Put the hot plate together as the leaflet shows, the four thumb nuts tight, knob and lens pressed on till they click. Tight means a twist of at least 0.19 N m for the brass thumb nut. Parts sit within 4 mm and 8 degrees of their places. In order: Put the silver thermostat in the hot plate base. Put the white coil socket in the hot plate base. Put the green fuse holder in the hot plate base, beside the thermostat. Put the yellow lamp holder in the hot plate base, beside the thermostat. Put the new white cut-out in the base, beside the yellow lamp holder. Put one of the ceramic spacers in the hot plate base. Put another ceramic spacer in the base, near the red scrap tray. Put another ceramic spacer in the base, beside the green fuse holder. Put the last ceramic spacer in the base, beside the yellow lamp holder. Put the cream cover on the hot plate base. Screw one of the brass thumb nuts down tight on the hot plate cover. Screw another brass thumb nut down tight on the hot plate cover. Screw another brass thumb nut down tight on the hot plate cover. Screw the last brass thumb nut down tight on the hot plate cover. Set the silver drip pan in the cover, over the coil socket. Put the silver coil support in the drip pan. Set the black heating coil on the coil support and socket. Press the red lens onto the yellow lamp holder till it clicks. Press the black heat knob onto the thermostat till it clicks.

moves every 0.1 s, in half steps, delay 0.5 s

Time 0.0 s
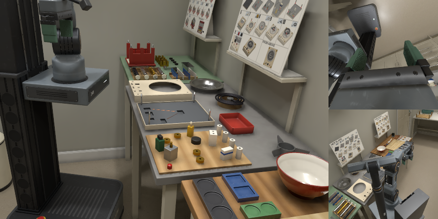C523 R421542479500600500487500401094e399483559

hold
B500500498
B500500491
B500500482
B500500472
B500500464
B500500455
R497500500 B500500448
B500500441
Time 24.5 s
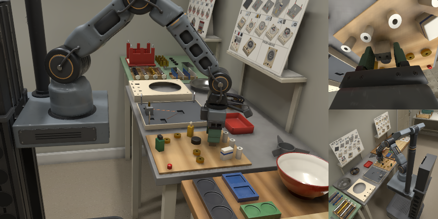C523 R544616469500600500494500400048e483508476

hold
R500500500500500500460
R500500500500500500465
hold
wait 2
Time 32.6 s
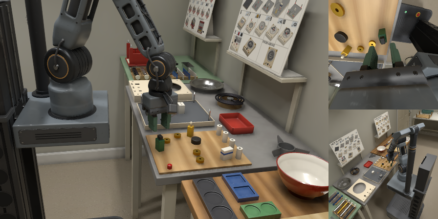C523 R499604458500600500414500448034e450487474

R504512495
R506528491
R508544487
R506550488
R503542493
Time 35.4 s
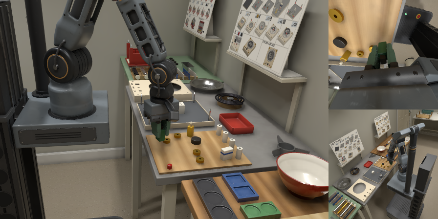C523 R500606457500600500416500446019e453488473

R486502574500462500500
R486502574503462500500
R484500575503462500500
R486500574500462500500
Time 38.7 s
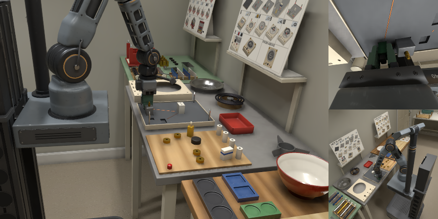C523 R486614530500600500524500403019e453491504

R500504500
R500508500500500500515
R500506500500500500510
hold
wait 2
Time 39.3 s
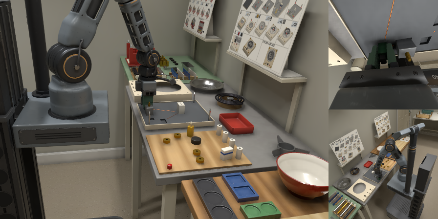C523 R486615530500600500524500403019e454492505

hold
hold
hold
R500468500
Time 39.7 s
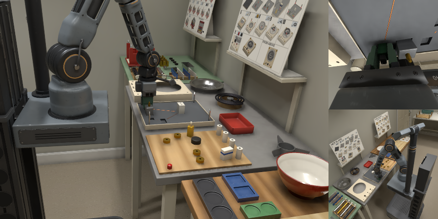C523 R486616530500600500524500403027e454492505

R502434499500500500503
R502412496500502500500
R508412490501504502500
R530440467501514502500
R551476437500528500500
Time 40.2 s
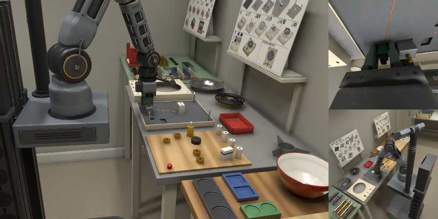C523 R486616530500600499524499403029e455492505

R562496425498536501500
R562500425498538501500
R559500424499538498500
R559502424499538498500
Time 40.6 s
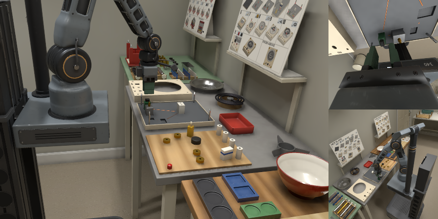C523 R487598528500600500522500402032e443486496

R559502424500538500500
R560502426498538501500
R559502424497540500500
R559502424497538500500
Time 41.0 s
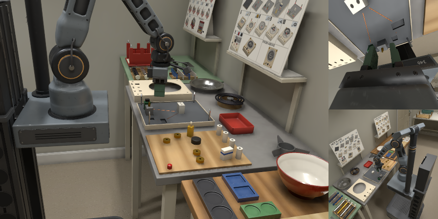C523 R499597513500600500497500400032e446486491

R559504424500534500500
R557508431500530500500
R537524455499518498500
R515538480
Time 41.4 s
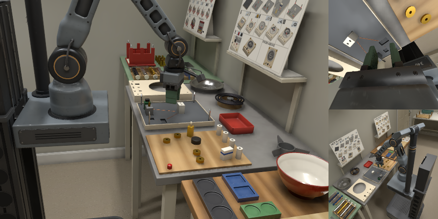C523 R512597498500600500470500405032e452488488

R502536496
R500526500
R500512500500502500500
hold
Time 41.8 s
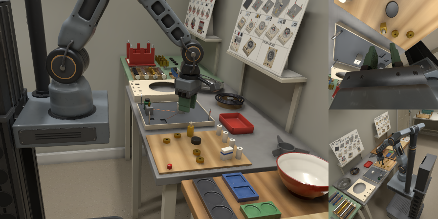C523 R523598483500600500448500414032e461491483

R500500500500500500500
hold
R500500500
hold
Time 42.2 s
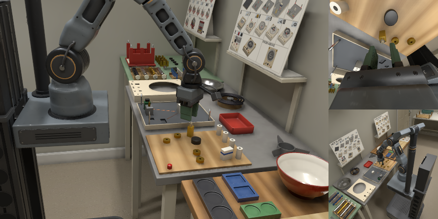C523 R524604482500600500448500415032e466494482

hold
R505514497
R510528493
R511542492
R510548493500502500500
R507542495
R503530498
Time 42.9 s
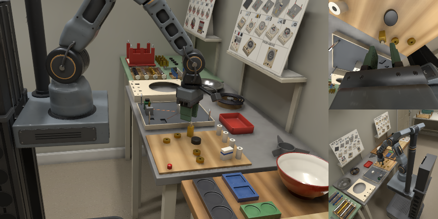C523 R524605482500600500447500415032e466494482

R500516500
hold
hold
R500500500500500500468
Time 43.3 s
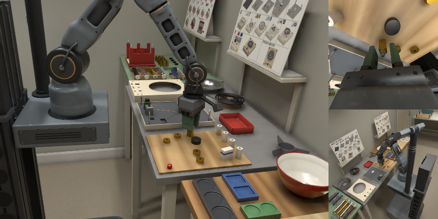C523 R526614481500600500447500415032e472498481

hold
hold
hold
hold
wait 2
